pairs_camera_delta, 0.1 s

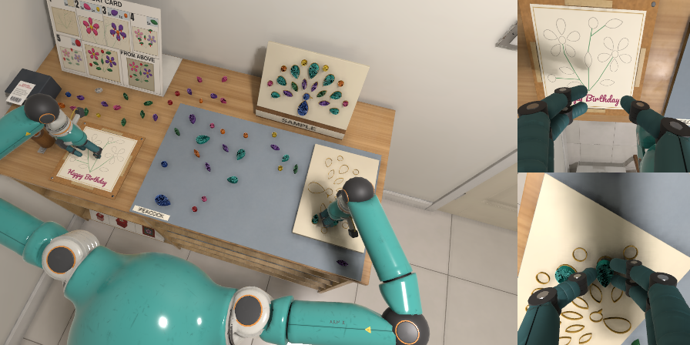R 231 141 988, -1 40 91, -97 22 -11, 16, tips 0 -17 145, 12 16 146, -12 16 147. L -522 -61 1006, -1 39 92, 96 27 -11, 40, tips 0 29 145, 12 -28 147, -12 -28 147. Base. Camera 1812, 1 -40 -92

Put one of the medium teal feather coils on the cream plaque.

R: position x=-1 y=+1 z=+3 grip=-15 thumb thumb_x=+0 thumb_y=+5 thumb_z=-2 index index_x=+0 index_y=-4 index_z=-1 middle middle_x=+0 middle_y=-4 middle_z=-1 | L: position x=+0 y=+0 z=+0 thumb thumb_x=+0 thumb_y=+0 thumb_z=+0 index index_x=+0 index_y=+0 index_z=+0 middle middle_x=+0 middle_y=+0 middle_z=+0 | base forward=+0 left=+0 turn_left=+0.0
